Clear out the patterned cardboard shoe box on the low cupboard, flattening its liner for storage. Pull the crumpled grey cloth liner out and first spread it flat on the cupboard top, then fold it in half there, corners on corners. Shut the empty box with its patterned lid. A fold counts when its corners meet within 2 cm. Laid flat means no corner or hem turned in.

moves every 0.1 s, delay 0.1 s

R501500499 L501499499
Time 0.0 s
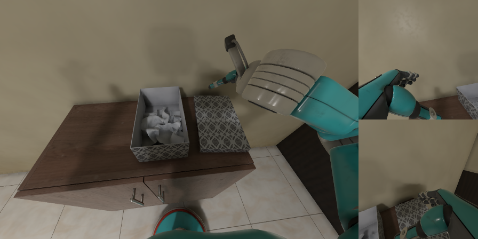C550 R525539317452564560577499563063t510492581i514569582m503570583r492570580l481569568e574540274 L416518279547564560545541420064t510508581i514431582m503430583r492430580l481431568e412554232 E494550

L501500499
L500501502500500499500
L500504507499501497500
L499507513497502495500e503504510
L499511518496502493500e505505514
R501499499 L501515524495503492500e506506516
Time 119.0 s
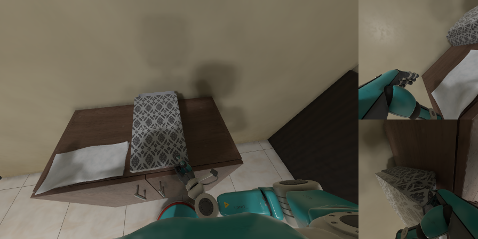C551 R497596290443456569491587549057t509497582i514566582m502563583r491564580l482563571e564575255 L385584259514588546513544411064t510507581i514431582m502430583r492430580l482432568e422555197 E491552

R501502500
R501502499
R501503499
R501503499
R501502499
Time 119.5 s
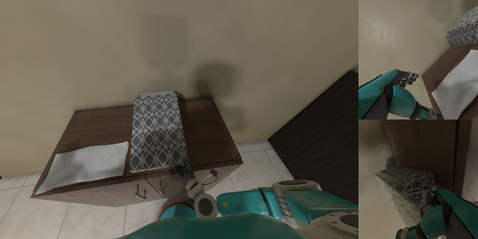C551 R497597290443456569491587549057t509497582i514564583m502564583r491564580l482564570e563575255 L385584259514588546513544411064t510507581i514431582m502430583r492430580l482432568e422555197 E491552

R501502499
R501503499
R502503499
R502503500
R501503500
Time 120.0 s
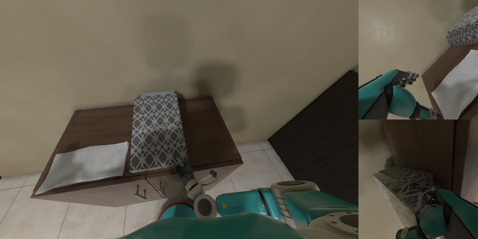C551 R497599290443455569491587549057t509497582i514564583m502564583r491564580l482564570e563575255 L385584259514588546513544411064t510507581i514431582m502430583r492430580l482432568e422555197 E491552

R501502495500499500500t501501500
R503502487500496500500
R504502480500493500500t501502500
R504502474500491500500t500501500
R502499472500491501500
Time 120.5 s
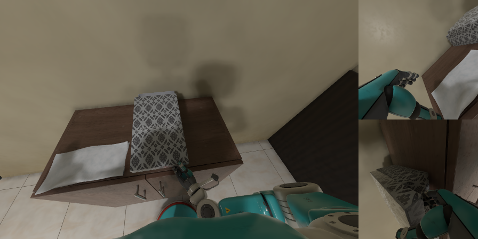C551 R498600285439456566489587548056t510498582i514564583m502564583r491564580l482564570e564575253 L385584259514588546513544411064t510507581i514431582m502430583r492430580l482432568e422555197 E491552

R500495473500491500500t500499500
R498487480500492500500
R497478490500494500500e508493504
R498477497e506494506
R499487499
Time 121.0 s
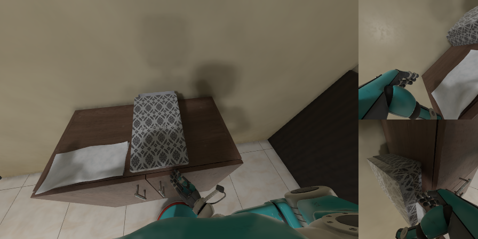C551 R497597274431456557482587546056t510498582i514564583m502564583r491564580l482564570e569572252 L385584259514588546513544411064t510507581i514431582m502430583r492430580l482432568e422555197 E491552

hold
hold
hold
R500500507501500501500
R499501515501499501500
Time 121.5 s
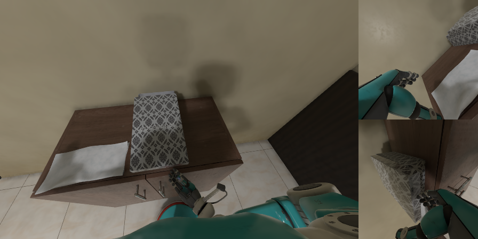C551 R496592274430456556481587545056t510498582i514564583m502564583r491564580l482564570e569572253 L385583259514588546513544411064t510507581i514431582m502430583r492430580l482432568e422554197 E491552

R498500519
R498499519
R498498519
R498497519
R498497518
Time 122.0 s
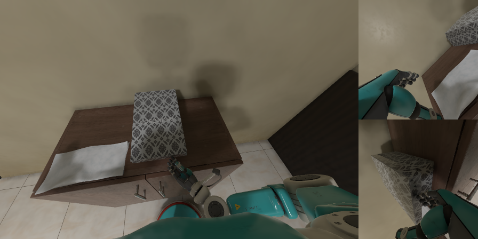C551 R494592284430455555480587546056t510498582i514563583m502564583r491564580l482564570e568571257 L385583259514588546513544411064t510507581i514431582m502430583r492430580l482432568e422554197 E491552

R499498515
R499499512
R500499509
R500499505
R501499502
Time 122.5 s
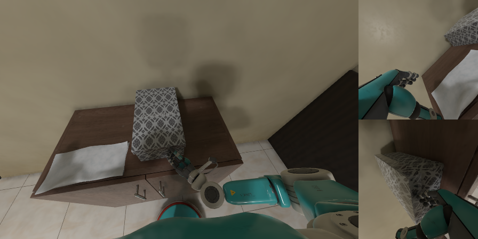C551 R493591291430455555480587546056t510498582i514563583m502564583r491564580l482564570e567570260 L385583259514588546513544411064t510507581i514431582m502430583r492430580l482432568e422554197 E491552

hold
R501499500
hold
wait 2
R504500492
R510500483500501499500
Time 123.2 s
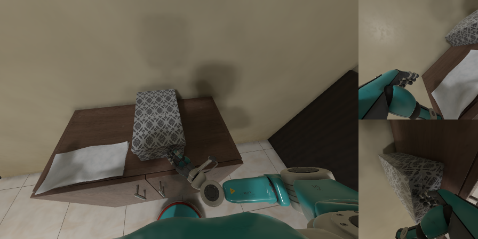C551 R493591292430455555481587546056t510498582i514564583m502564583r491564580l482564570e567570260 L385583259514588546513544411064t510507581i514431582m502430583r492430580l482432568e422554197 E491552

R521498475
R532496471
R541495471
R546494472
R548494475
